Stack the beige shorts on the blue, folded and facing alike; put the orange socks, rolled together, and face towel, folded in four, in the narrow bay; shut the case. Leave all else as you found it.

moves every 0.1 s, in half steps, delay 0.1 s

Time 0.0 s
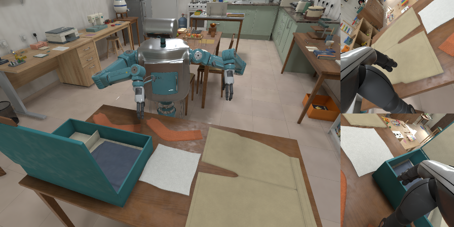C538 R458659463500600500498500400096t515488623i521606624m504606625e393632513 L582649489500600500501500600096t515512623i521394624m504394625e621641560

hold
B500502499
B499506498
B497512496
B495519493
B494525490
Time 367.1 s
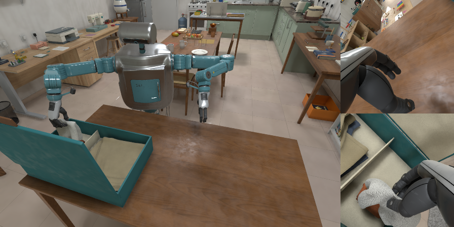C538 R359657441510595529468531410005t516538624i521557625m504559624e330617513 L540665454499600500499500600057t515489624i521417625m504417625e590620533

hold
hold
hold
hold
hold
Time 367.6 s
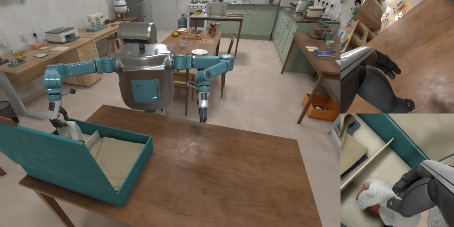C538 R359657441510595529468531410005t516538624i521557625m504559624e330617513 L540665454499600500499500600057t515489624i521417625m504417625e590620533

R502514496504500499500
R502528493506500497500
R501534489506500497500
R498530489503500497500
R498526486
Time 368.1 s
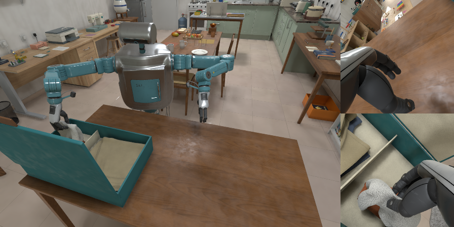C538 R359661439511594532469534411005t516538624i521557625m504559624e331619512 L540665454499600500499500600057t515489624i521417625m504417625e590620533

R495522483
R492518480
R491516478
R493516474
R491516473
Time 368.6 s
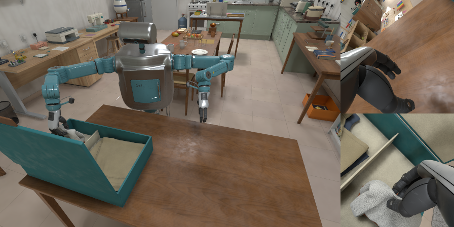C538 R358667435512594533469535411005t516538624i521557624m504559624e333620509 L540665454499600500499500600057t515489624i521417625m504417625e590620533

R490516471
R490516471e514498482
R490516471
R490516471
R489518470499502501500
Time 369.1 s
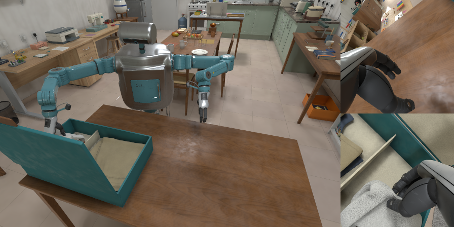C538 R355671427512594533469535411005t516538624i521557625m504559624e337621503 L540665454499600500499500600057t515489624i521417625m504417625e590620533

R490518468496500501500
R490518468496500501500
R489520470
R490520471499500501500
R490518471496500501500
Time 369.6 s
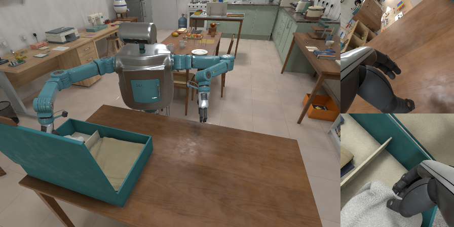C538 R352676419511594531469533411005t516538623i521557625m504559624e341623498 L540665454499600500499500600057t515489624i521417625m504417625e590620533

R491516473
R491518476496500501500
R493516477494500503500
R494516478494500503500
R492516480494500503500i499487495
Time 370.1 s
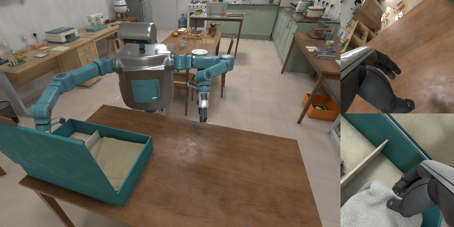C538 R350681412510596528468530410005t516538623i521557625m504559624e346625493 L540665454499600500499500600057t515489624i521417625m504417625e590620533

R492516480
R492514480496500501500
R494514481494500503500
hold
R499504496
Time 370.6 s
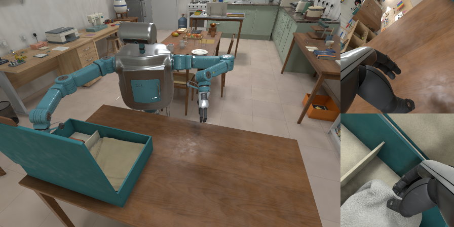C538 R348685407509597524468525409005t516538623i521557625m504559624e350628490 L540665454499600500499500600057t515489624i521417625m504417625e590620533

hold
R500500500
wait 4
R499502499
R497504494
R498504491497500500500
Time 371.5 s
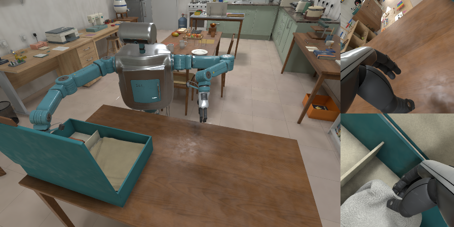C538 R348685406508597523468525409005t516538623i521557625m504559624e350628490 L540665454499600500499500600057t515489624i521417625m504417625e590620533

R499504490496500501500
R498506491
R498506491496500501500m500493498
R498506491
R496508493496500501500
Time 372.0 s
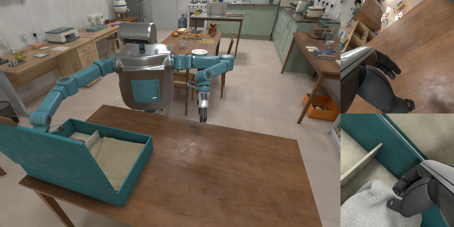C538 R347687404507598521467522408005t516538623i521557625m504559625e352629489 L540665454499600500499500600057t515489624i521417625m504417625e590620533

R498508491t502521492m501492497
R499508493496500501500
R500508494i499486495
R497510497t502521491
R499508496499500501500
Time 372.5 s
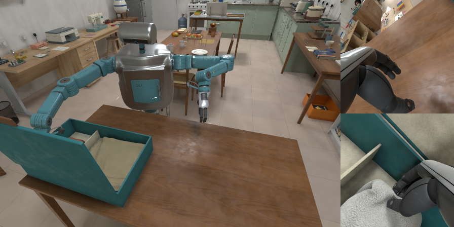C538 R346689402507598518467519407005t516538624i521558625m504559625e353630489 L540665454499600500499500600057t515489624i521417625m504417625e590620533

R499508496497500503500t502522491
R499508496
R497510497497500500500i500485494
R499510499497500500500
R500508500
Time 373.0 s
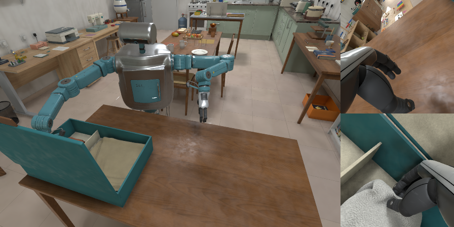C538 R346691401506599516467517407005t515538624i520557625m504558625e353632488 L540665454499600500499500600057t515489624i521417625m504417625e590620533

R500504500
hold
hold
hold
R500500500499500501500t501520492i499487495
Rt501514495i499490497m500494498
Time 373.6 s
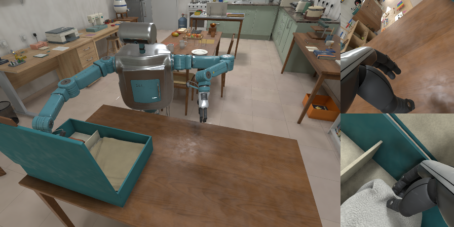C538 R346692401505599515467516407005t516538624i521557625m504559625e353632488 L540665454499600500499500600057t515489624i521417625m504417625e590620533

Rt500504499i499498499m500499499
R501498501499500499500t499496500i500503500m500502500
Rm500501500
R501498501499500501500t499493500i500505500m500504500
R501498501499500501500i500503499m501503499
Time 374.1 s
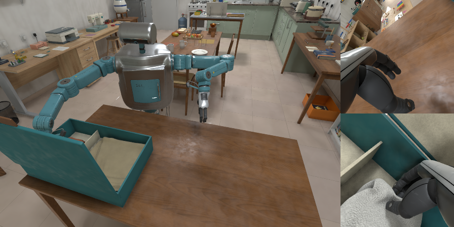C538 R346692401505599514467515407012t515534624i521561626m504561626e352632489 L540665454499600500499500600057t515489624i521417625m504417625e590620533

Rt500492500i500506499m501505499
Rt500497500i500502500m500502500
R501498501497500500500t500497500i500504500m500504500
R501496501496500501500t500498500i500503500m500504500
R500494503t500497500i500504500m500504500
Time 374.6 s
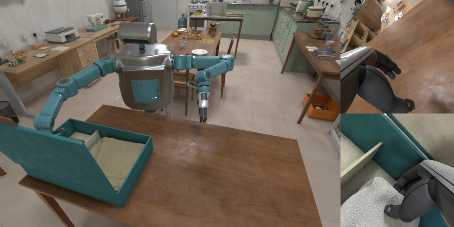C538 R346691401505599512467513407025t515527624i521567625m504567625e350632490 L540665454499600500499500600057t515489624i521417625m504417625e590620533

R500490503497500500500
R501488504496500501500t500496500i500503500m500503500e485488511
R501488504m500503500
R501488504497500503500t501496500i500504500m500504500
R501486504496500501500
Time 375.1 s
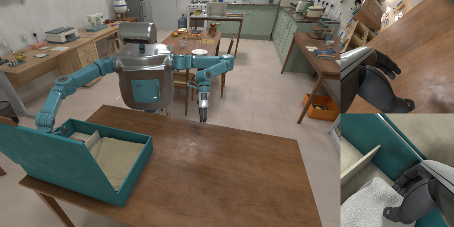C538 R347689402503600509467510406035t515522624i521571625m504572625e347630493 L540665454499600500499500600057t515489624i521417625m504417625e590620533

R501482504t500497500i500503500m500503500
R503476506496500501500t500497500i500502500
R504470507496500501500t500497500i500502500m500502500
R502464509496500501500t500497500i500503500m500502500
R501462510496500501500m500502500
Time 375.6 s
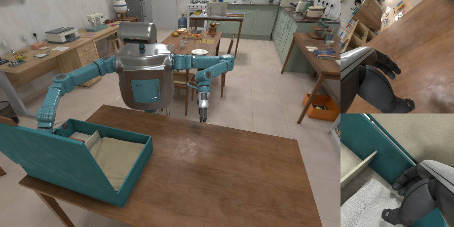C538 R347683403502600505467506406043t515518624i521576625m504576625e344628496 L540665454499600500499500600057t515489624i521417625m504417625e590620533

R505464512496500501500t500498500m500502500
R505466514
R505468514496500501500i500501500m500501500
R505468517t500499500m500501500
R508468520496500501500t500499500i500501500m500501500
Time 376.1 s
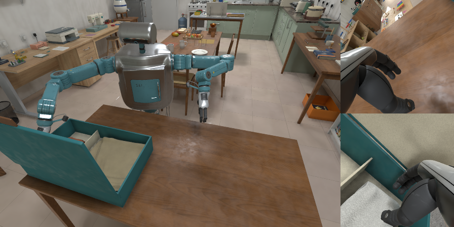C538 R348674407501600501467501406048t515516624i521578625m504578625e339625500 L540665454499600500499500600057t515489624i521417625m504417625e590620533

R509468524t500499500m500501500
R509470527499500501500t500499500i500501500m500501500e483482520
R509468527499500501500t500499500
R510470532497500500500t500498500i500502500m500501500
R511470533496500501500
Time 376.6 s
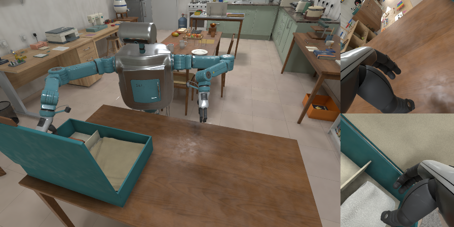C538 R350665413499600498466498406050t515514624i521579625m504579625e335621506 L540665454499600500499500600057t515489624i521417625m504417625e590620533

R510472532
R508482520
hold
hold
hold
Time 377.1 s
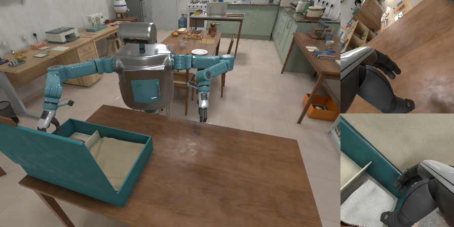C538 R352661418499600497466496406052t515513624i521580625m504580625e332620511 L540665454499600500499500600057t515489624i521417625m504417625e590620533

R496516493t500501500i500499500
R492532488
R489542485501500499500t501505500i500497500m500499500
R492540485501500499500t500502500i500498500
R494540487503500500500t500504500i500498500
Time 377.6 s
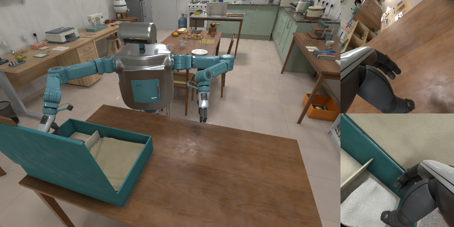C538 R351667416500600498466498406049t515516624i521579625m504580625e332621509 L540665454499600500499500600057t515489624i521417625m504417625e590620533

R495538488503498500500t500499500m500498500
R493538490t500499500
R493536493501500499500t500499500m500499500
R496538493
R497536494
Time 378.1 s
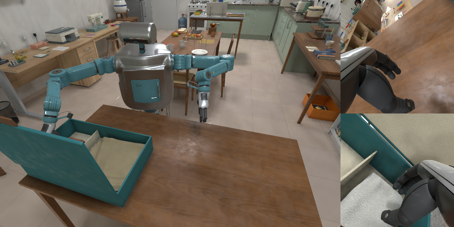C538 R349677414500600500467500406047t515516624i521577625m504578625e334625507 L540665454499600500499500600057t515489624i521417625m504417625e590620533

R497536494
R496534496e505504493
R497534497
R499530496
R501522499
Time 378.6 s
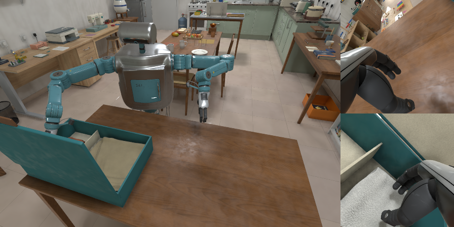C538 R348686412500600500467500406047t515516624i521577625m504578625e335627505 L540665454499600500499500600057t515489624i521417625m504417625e590620533

R500508500
hold
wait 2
R500502500
R500506500
R500510500
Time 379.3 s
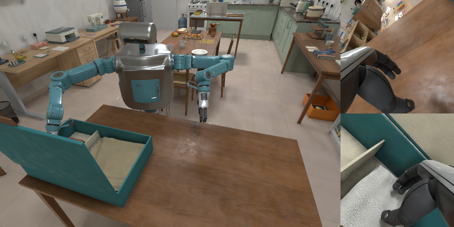C538 R348688412500600500467500406047t515516624i521577625m504578625e336628505 L540665454499600500499500600057t515489624i521417625m504417625e590620533

R500512500
R500512500
R500512500
R500512500
R500512500
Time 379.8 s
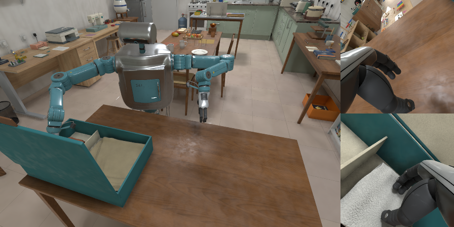C538 R348691412500600500467500406047t515516624i521577625m504578625e336629505 L540665454499600500499500600057t515489624i521417625m504417625e590620533

R500512500
R500512500
R501512501
R501512501
R500512500
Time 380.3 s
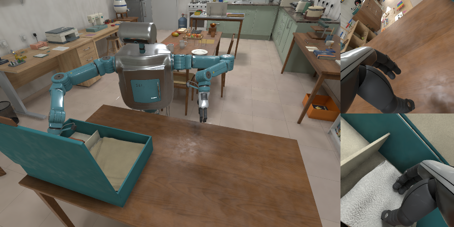C538 R349694412500600499467499406047t515516624i521577625m504578625e336631504 L540665454499600500499500600057t515489624i521417625m504417625e590620533

R500498500
Ri500501501
hold
hold
Ri499501500
Rm500500501
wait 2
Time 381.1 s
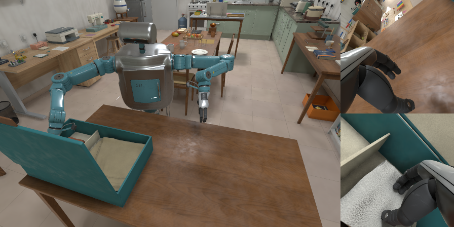C538 R349694412500600500467500406047t515516624i521578626m504578626e336631504 L540665454499600500499500600057t515489624i521417625m504417625e590620533

R499502496
R498502491
R495502488i501501500
R495502488m500501500
R496502490
R498502489
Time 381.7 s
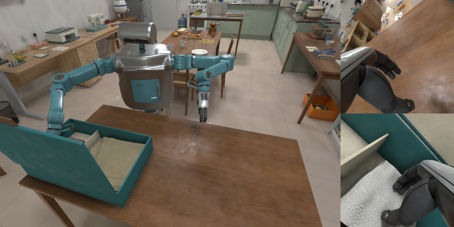C538 R348694410500600500467500406047t515516624i521578626m504577626e337631503 L540665454499600500499500600057t515489624i521417625m504417625e590620533

R496502487m500501500
R496502487
R496502490
R496502490m500501500
hold
